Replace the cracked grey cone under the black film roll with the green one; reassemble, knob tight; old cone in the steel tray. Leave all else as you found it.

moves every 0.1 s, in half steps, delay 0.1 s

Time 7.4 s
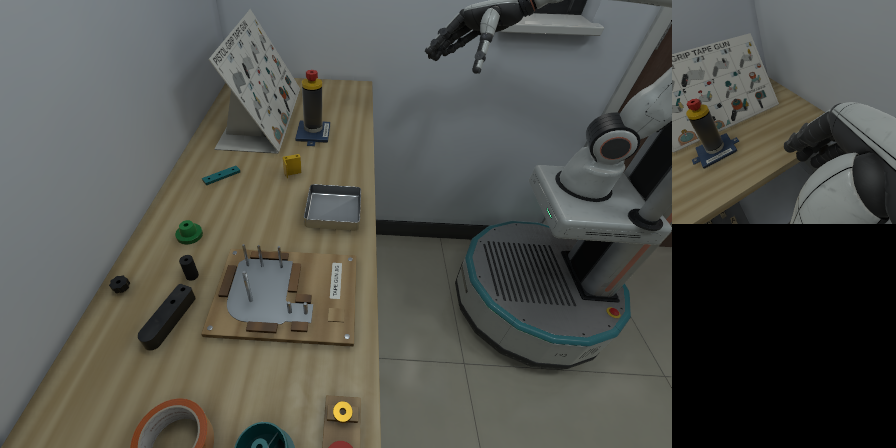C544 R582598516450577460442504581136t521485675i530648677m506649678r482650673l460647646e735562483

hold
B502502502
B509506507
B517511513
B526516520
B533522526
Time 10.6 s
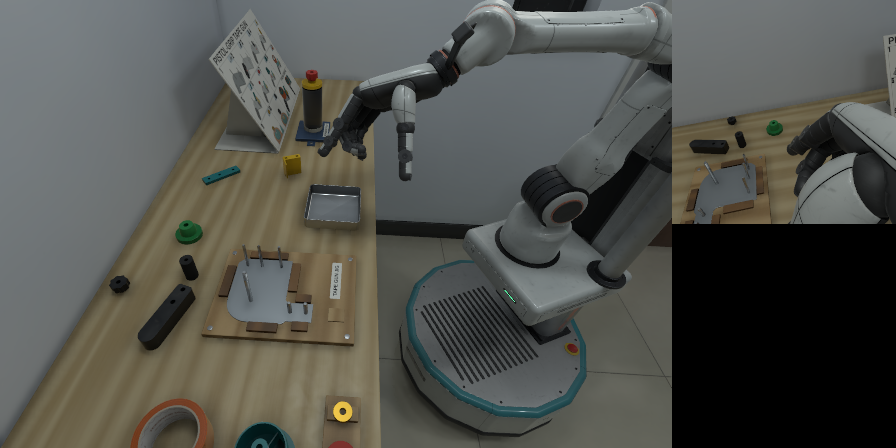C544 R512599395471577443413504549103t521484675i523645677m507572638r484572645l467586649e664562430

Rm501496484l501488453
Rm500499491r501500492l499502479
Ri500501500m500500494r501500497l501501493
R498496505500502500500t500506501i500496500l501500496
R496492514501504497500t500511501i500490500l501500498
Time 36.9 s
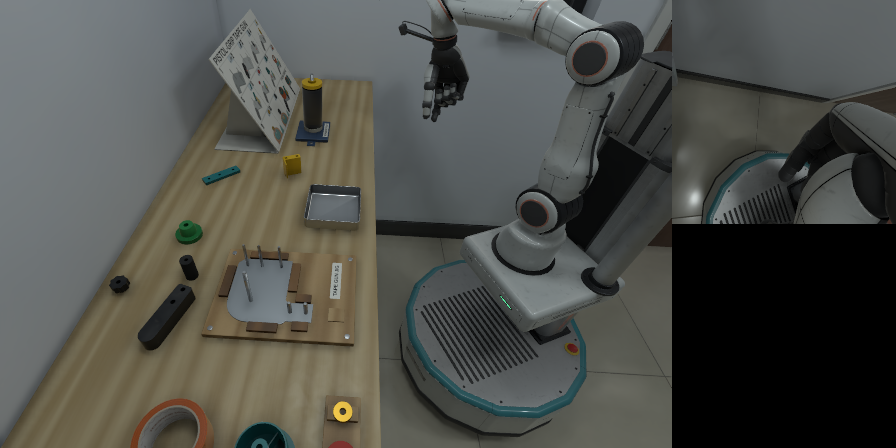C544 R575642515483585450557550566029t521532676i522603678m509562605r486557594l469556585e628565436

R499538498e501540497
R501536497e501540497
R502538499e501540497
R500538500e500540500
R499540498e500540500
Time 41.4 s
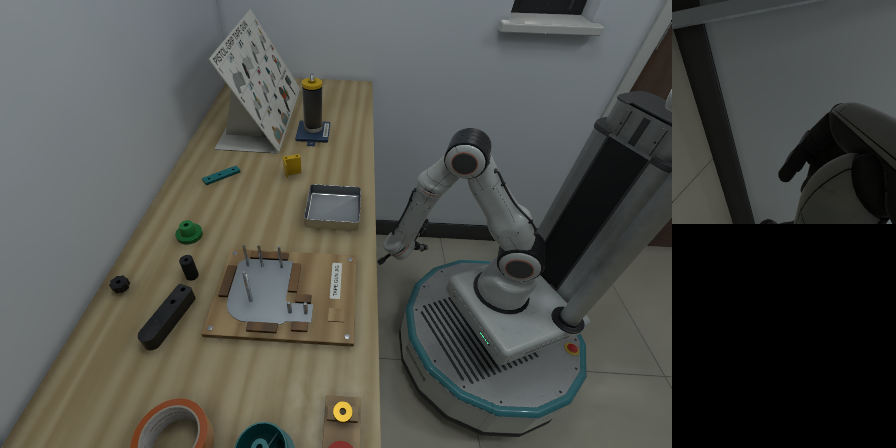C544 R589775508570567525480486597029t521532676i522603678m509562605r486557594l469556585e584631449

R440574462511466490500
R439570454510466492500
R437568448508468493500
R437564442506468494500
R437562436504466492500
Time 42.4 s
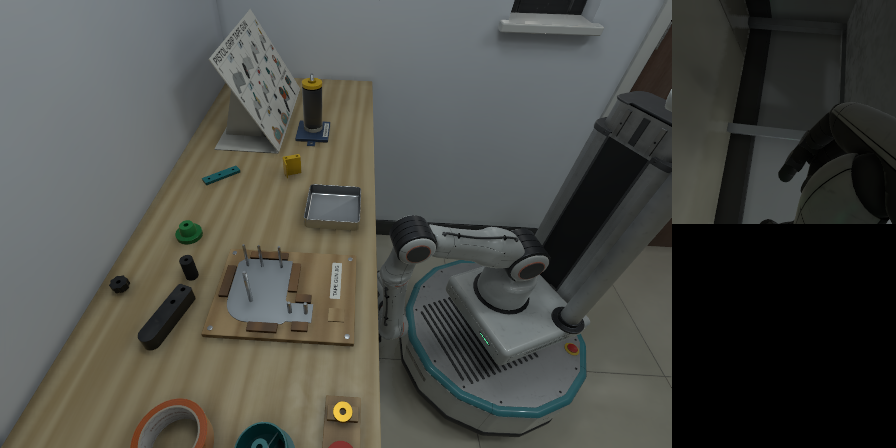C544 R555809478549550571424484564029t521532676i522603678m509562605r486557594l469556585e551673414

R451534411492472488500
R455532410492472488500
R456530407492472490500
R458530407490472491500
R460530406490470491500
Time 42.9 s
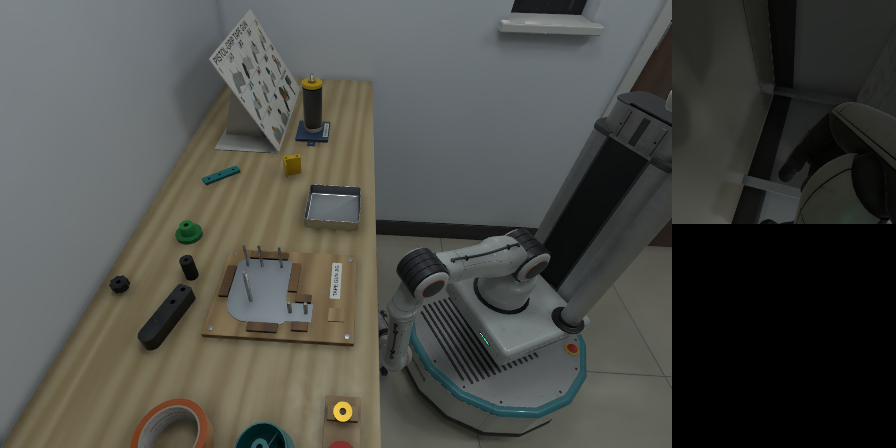C544 R541819453534549580409496541029t521532676i522603678m509562605r486557594l469556585e554680393

R462532405491470493500
R464536405492470494500
R466540406490468497500
R472542410491468499500
R474548409492466501500
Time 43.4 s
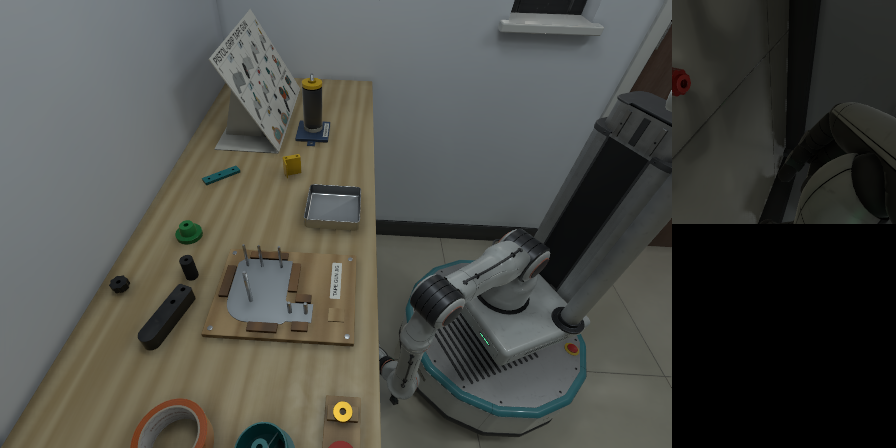C544 R531830428512552584401503512029t521532676i522603678m509562605r486557594l469556585e561686377

R479552412492466501500
R487556416491466503500
R491560416489466504500
R497558425489468504500
R501552436489472504500
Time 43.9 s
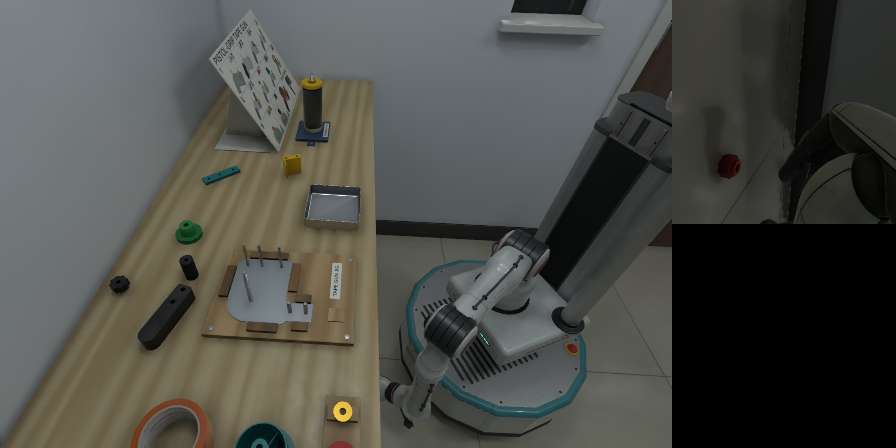C544 R525846404484558580402501480029t521532676i522603678m509562605r486557594l469556585e569699365

R503538454491480503500
R501520474492488503500
R500508487
hold
hold
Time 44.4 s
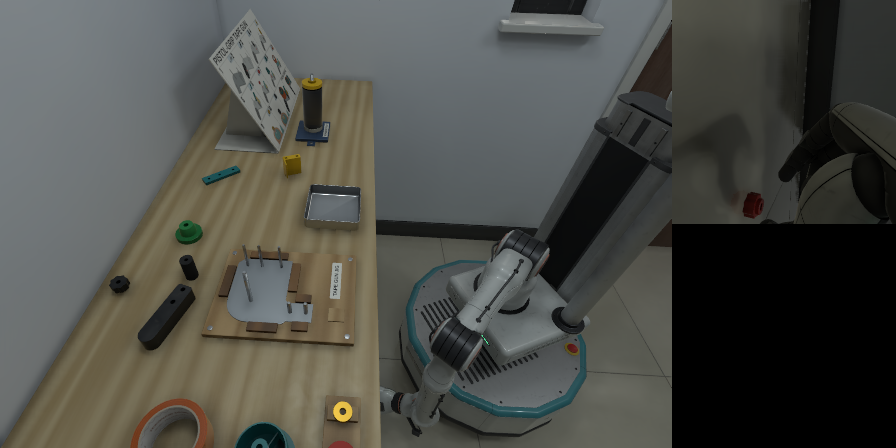C544 R525854395473561574406498467029t521532676i522603678m509562605r486557594l469556585e574708361

hold
hold
hold
R498498501
hold
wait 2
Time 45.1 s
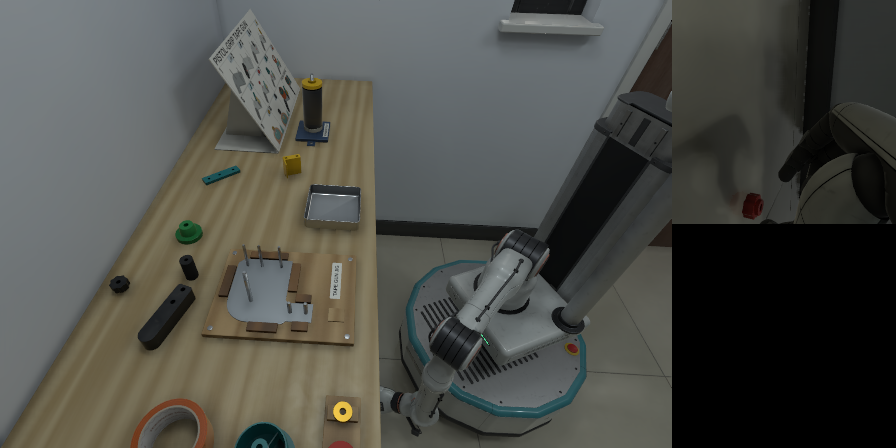C544 R525854395473561574405498467029t521532676i522603678m509562605r486557594l469556585e574707362

R496504506
R488512515500498500500
R480524528
R474534539
R473536544
R476534540500498500500t500502500i499499500
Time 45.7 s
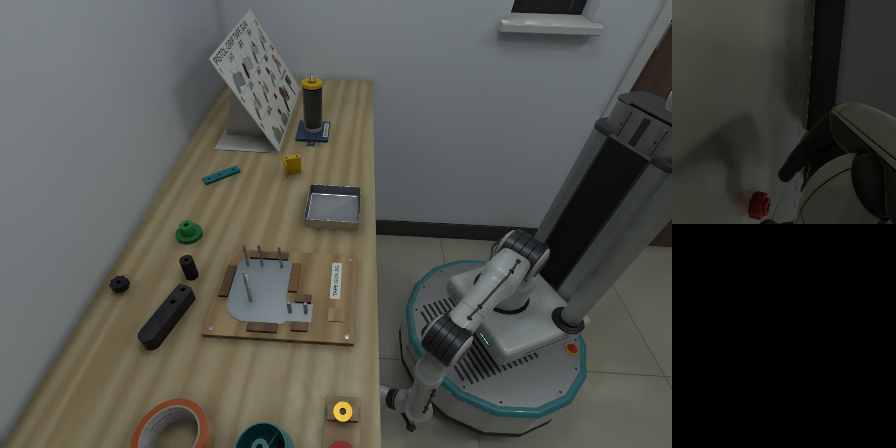C544 R521859401473561574406498467029t521532676i522603678m509562605r486557594l469556585e569712367

R485524529t500504500i499496500
R492516520t500504500
R497506510t500504500i500496500
Rt500503500i500495500
Rt501503500
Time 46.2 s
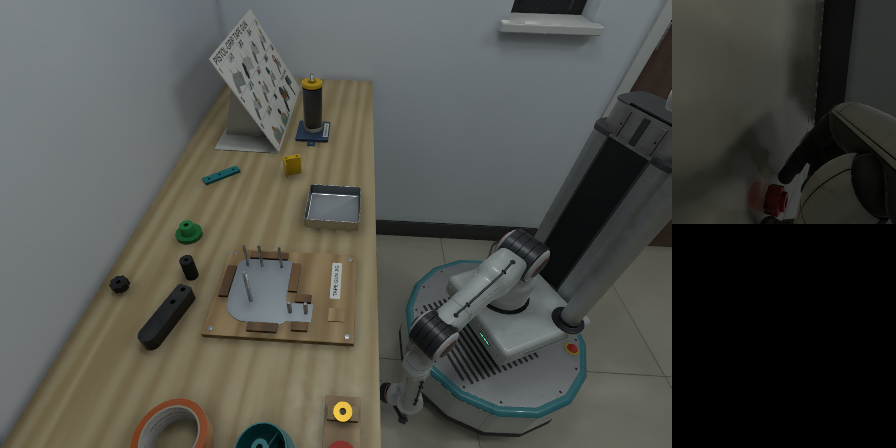C544 R517865408472561574406499466023t520536676i521600678m509561605r486557594l469556585e565718374

Rt501504500i500495500
Rt501504500i500495500
Rt501504500i500495500
Rt501505500i500495500
Rt501505500i500495500
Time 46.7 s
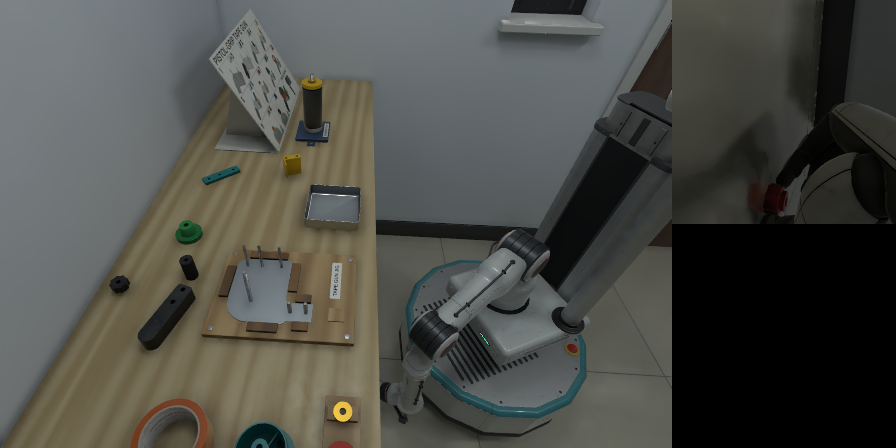C544 R517865408472561574406498466016t520540677i522593679m509561605r486557594l469556585e565718374

Rt501505500i501494500
Rt501507498i501492498m500500499r500500499l501500499
Rt502513496i502487495m500500495r500500496l501501496
Rt502511497i501489496
Ri501491497m500500495r500500496l501501496
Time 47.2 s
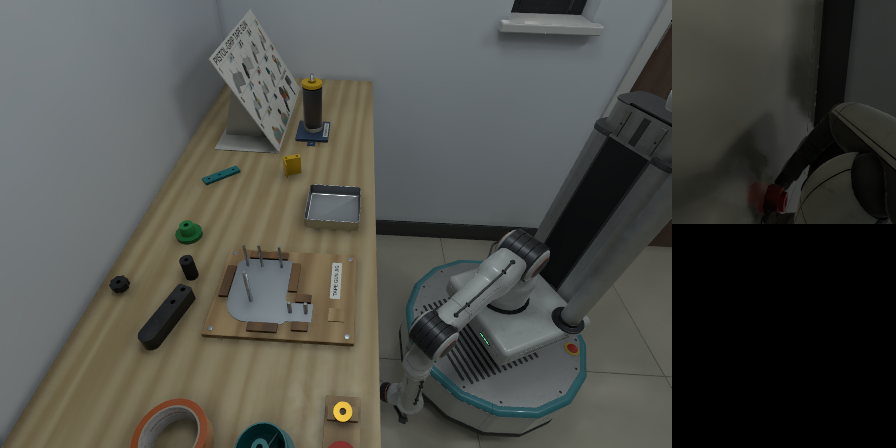C544 R517865408472561574406498466012t520542677i522589678m509562603r486557592l470556583e565718374

Rm500500496r500500496l501501496
Rm500500496r500501496
Rm500500496r500501496l500501497
Rm500500496r500501496l500501497
Rm500500496r500501496l500501497
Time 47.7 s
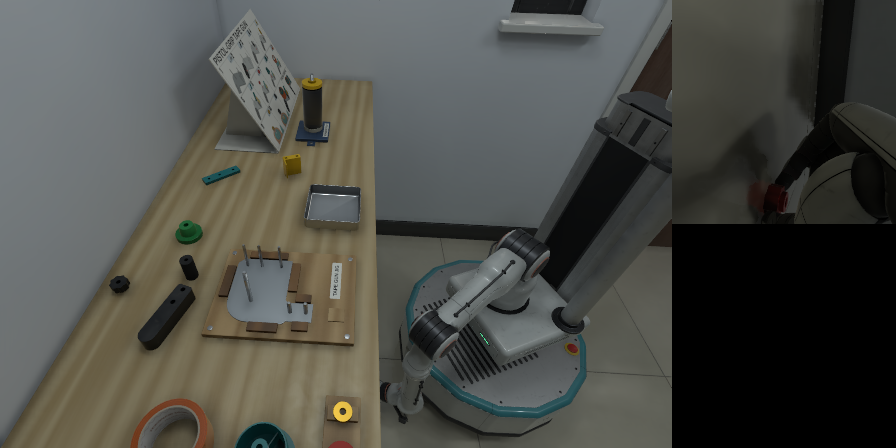C544 R517865408472561574406498466013t520542677i522589678m509562596r486558586l470558577e565718374

R498494501m500500496r500501496l500501497
R498484501e499486503
R500472500m500501497r499502498l500501498e501474502
R500464500e500466500
R500458500e499458498
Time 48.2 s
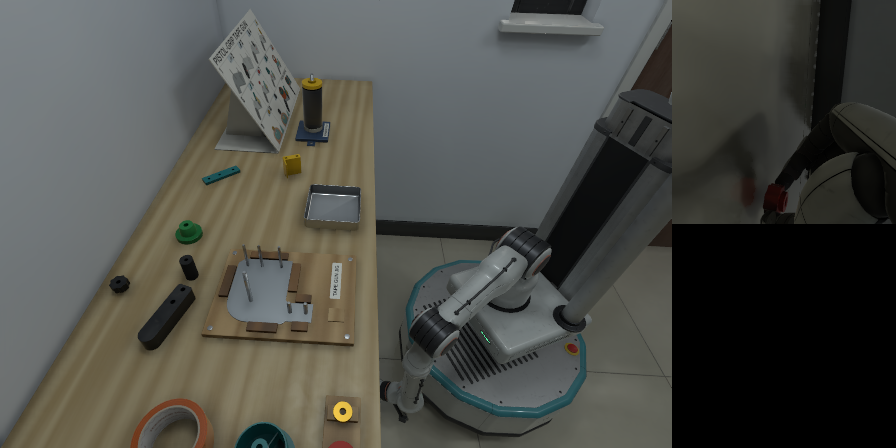C544 R517862408472561574406498466013t521542677i522589678m509562590r486559581l469559573e565715374

R500448500e497448499
R500452500e498452501
R501460502e500462500
R501460502e500462500
R500460500e500462500
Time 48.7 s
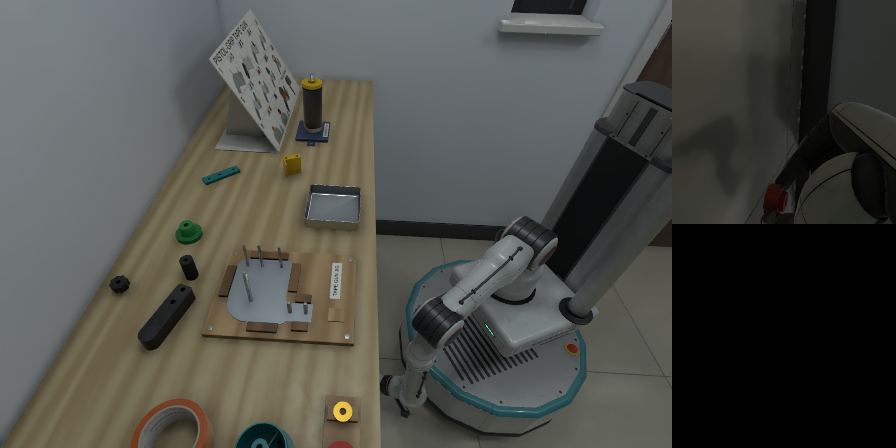C544 R517850408472561574406498466013t521542677i522589678m509563589r486560580l469560572e564703374

R500462500e500464500
R500462500e500464500
R500462500e500464500
R500462500e500464500
R500466500e500468500
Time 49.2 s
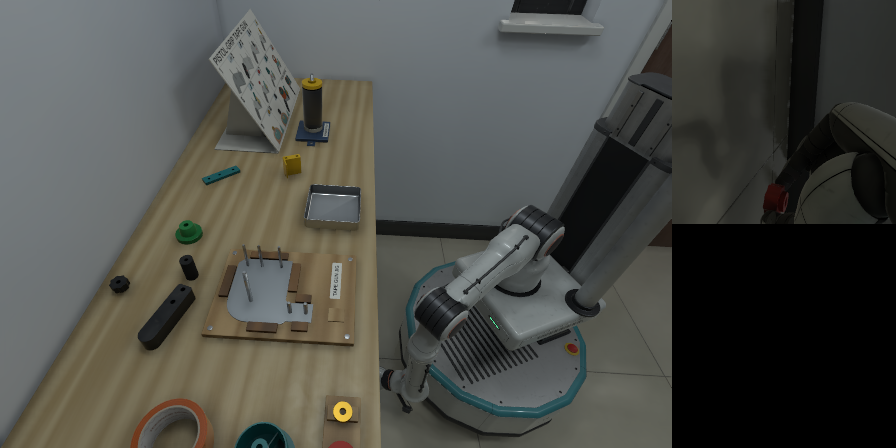C544 R517839408472561574406498466013t521542677i522589678m509563589r486560580l469560572e564692374

R500468500e500470500
R500466500e500468500
R500464500e500466500
R502466499e500468500
R503468501e500470500
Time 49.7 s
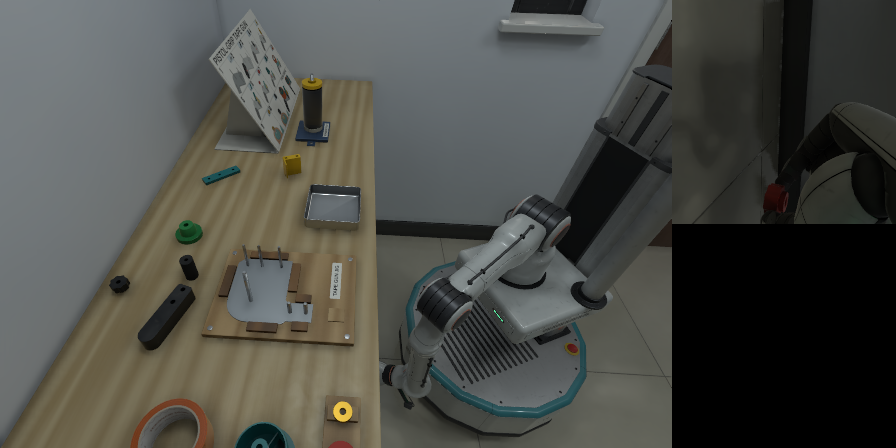C544 R517830408472561574406498466013t521542677i522589678m509563589r486560580l469560572e564683374

R501470502e501470502
R500460500e501462502
R500456500e500458500
R500458500e500460500
R501460502e500462500
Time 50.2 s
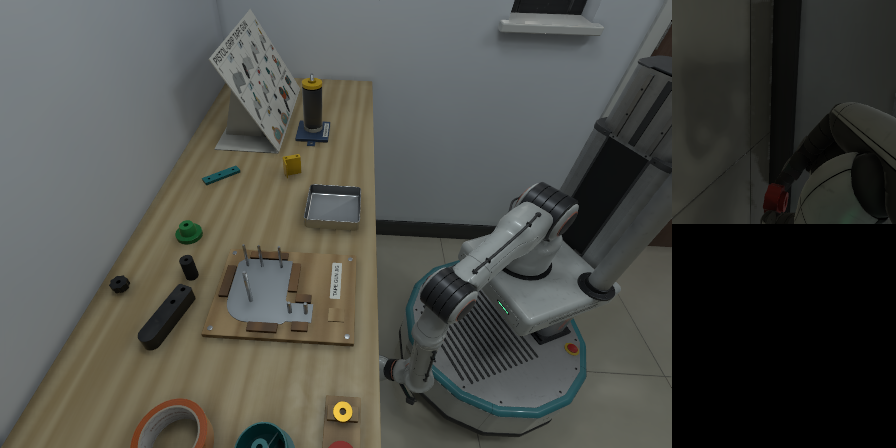C544 R517820408472561574406498466013t521542677i522589678m509563589r486560580l469560572e565673373

R500460500e500462500
R500464500e501466502
R500474500e503476501
R501484502
hold
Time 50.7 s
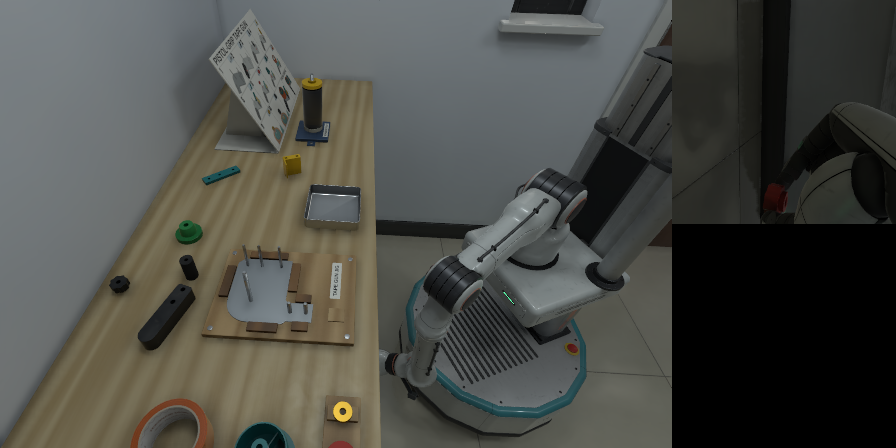C544 R517811408472561574406498466013t521542677i522589678m509563589r486560580l469560572e565664374

hold
hold
hold
R513498500501500497500
R527500499506502492500
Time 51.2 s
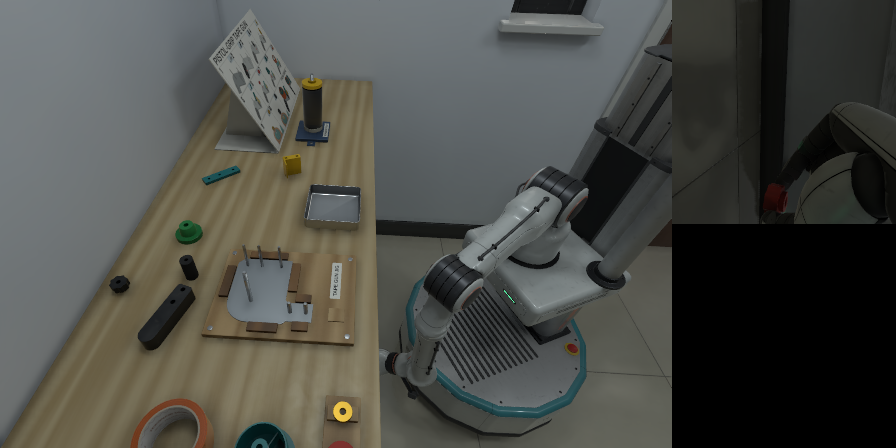C544 R517810408472561574406498466013t521542677i522589678m509563589r486560580l469560572e565664374

R551500499511504483500
R572498500515506476500t500512497i501490498m500501500r500501499
R584490502517508471500
R588480503516510467500t501514496i502487496
R588462503516514467500t502515496i502484495
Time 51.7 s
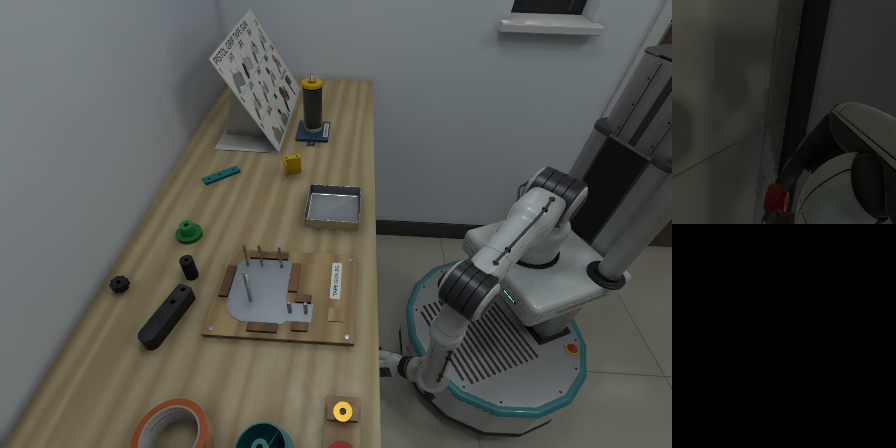C544 R535809408487555582406521471013t520543676i522590678m509564589r486561579l469560572e570660366

R582444505514516467500t503517495i503482494
R571428502510518469500t503520494i503480494
R561416504506520470500t502522493i503478493
R550406503505522473500
R542400504502524476500
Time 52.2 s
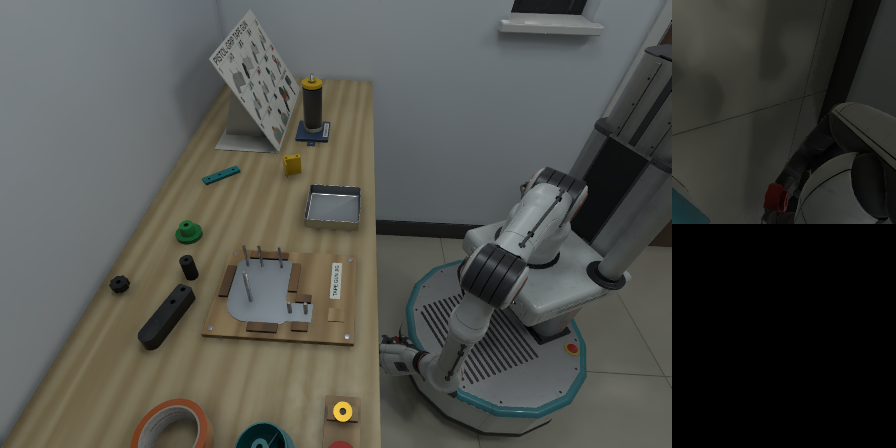C544 R556791409513547587413548487012t521543676i522589678m509564589r486561579l469560572e575639360

R534396505499524479500
R528396507499524479500
R524394508497524480500
R521392512494524483500
R518390515490524484500
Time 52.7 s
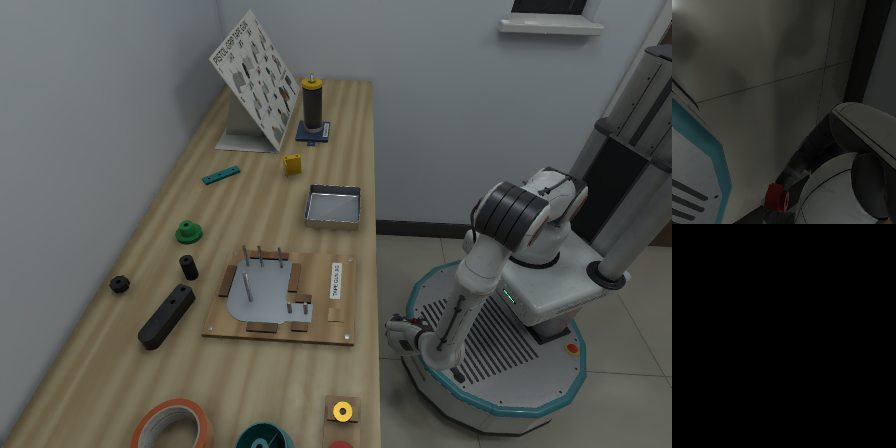C544 R566763410538545581422562502012t520543676i522589678m509564589r486561579l469560572e576610369

R515390518490524484500
R512390523488526485500
R511388526485526486500
R510390528483524489500
R511390530481524490500
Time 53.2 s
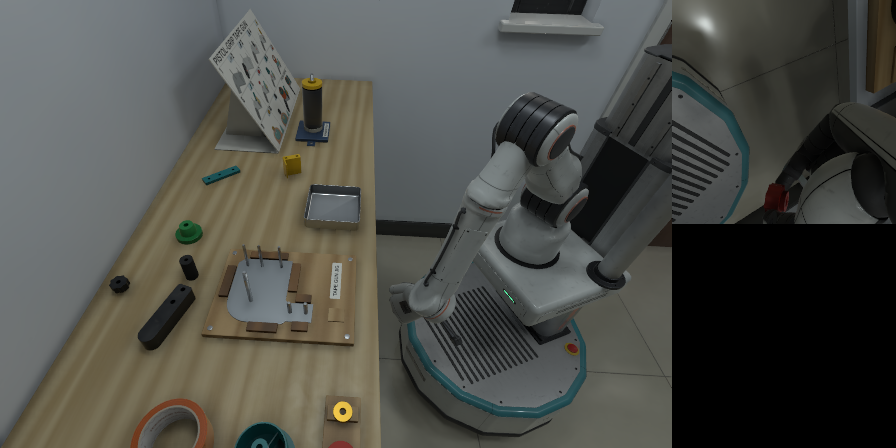C544 R571733414559550563431571508012t520543676i522589678m509564589r486561579l469560572e584581392

R510392533478526491500
R506394536476526494500
R503396539476522498500
R501398540475522501500
R498398541473522503500
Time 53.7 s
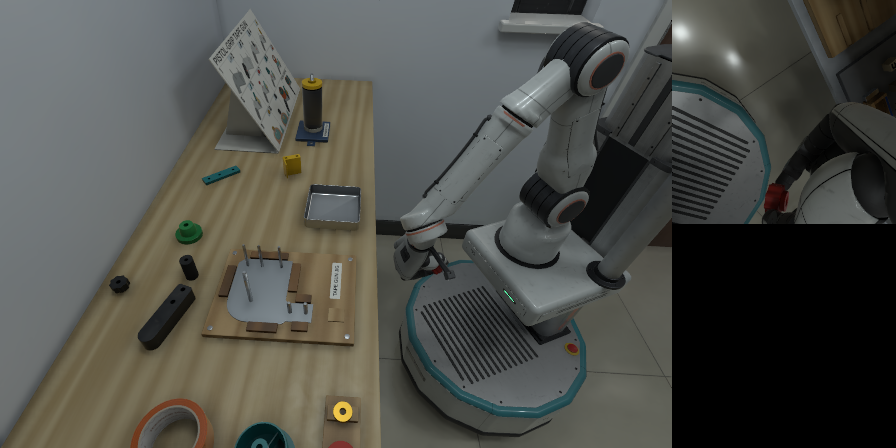C544 R573705421571560536434575505012t520543676i522589678m509564589r486561579l469560572e609561418

R495398544472520506500
R491398546474518509500
R487398547475518513500
R481400549474518518500
R478400550475516519500
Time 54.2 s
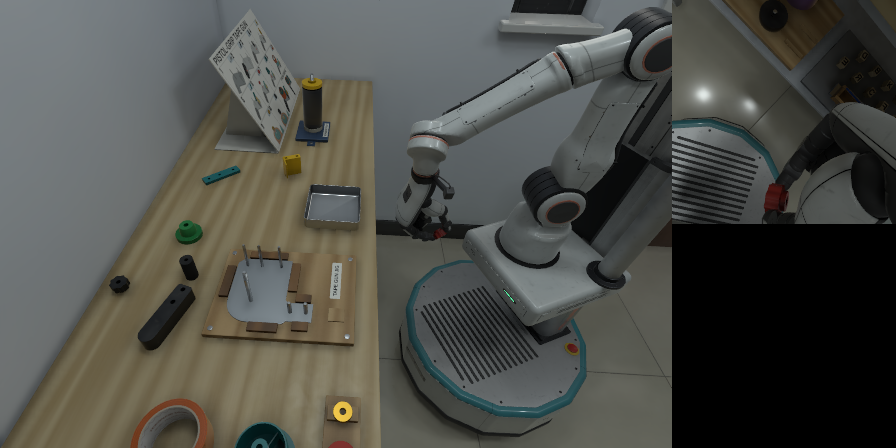C544 R571679431567574505426567498012t520543676i522589678m509564589r486561579l469560572e639557426

R474402552478514521500
R468404552480512522500
R460408555479512524500
R452414555480512526500
R441424555480512526500
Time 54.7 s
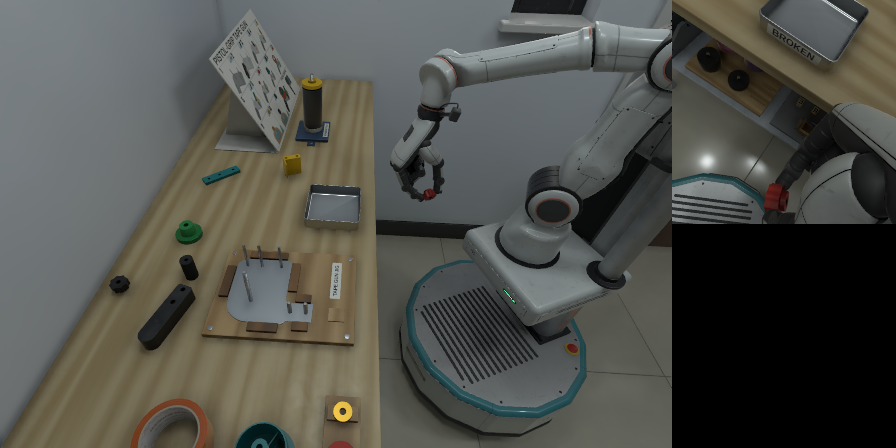C544 R560654443546586480411546496012t520543676i522589678m509564589r486561579l469560572e651559419

R435434555480510526500
R429446557480510526500
R422456560478512527500
R416468562478512527500
R415480564478512527500
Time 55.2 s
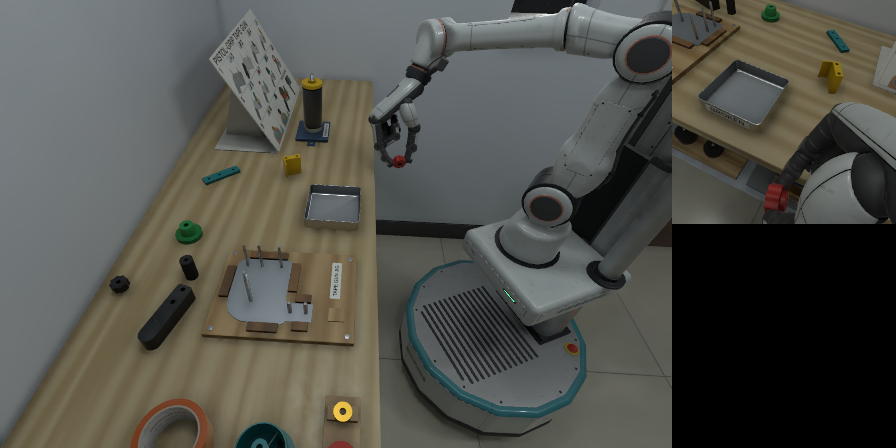C544 R539639457521589459402522498012t520543676i522589678m509564589r486561579l469560572e639557423

R418490567479514524500
R420496569479516524500
R427506564483516523500
R439516556486514520500
R452534538489510512500
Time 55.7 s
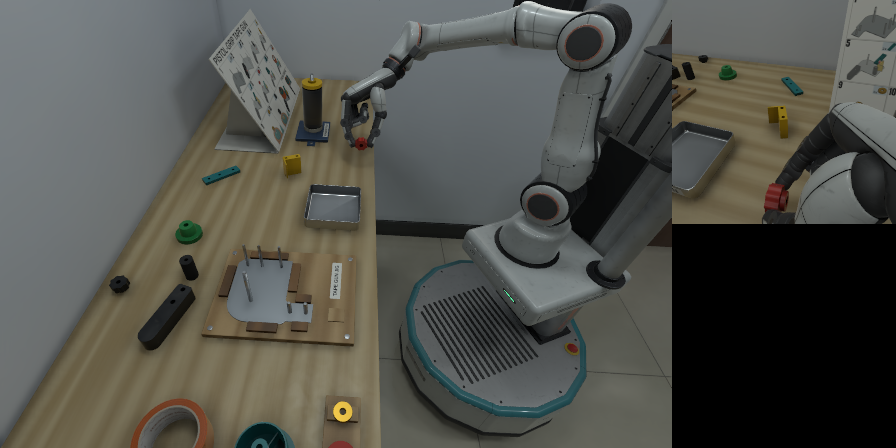C544 R517638474497581442400502507012t520543676i522589678m509564589r486561579l469560572e622559439

R464554524496506508500
R478554510499504504500
R492540503
R500520500
Rt503520494i504480493
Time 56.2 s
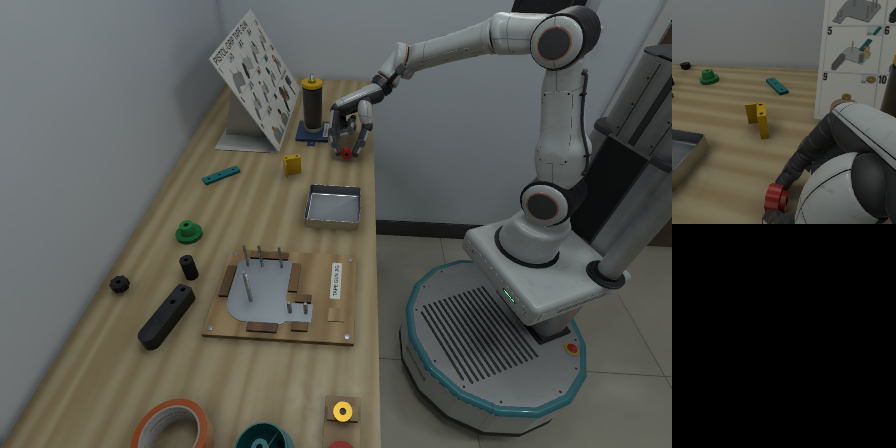C544 R510649478492579439401498510012t520543676i522589678m509564589r486561579l469560572e614562448

R502500499t502513497i502486496m500500499
Rt501509498i501490498
hold
hold
Rm500500501
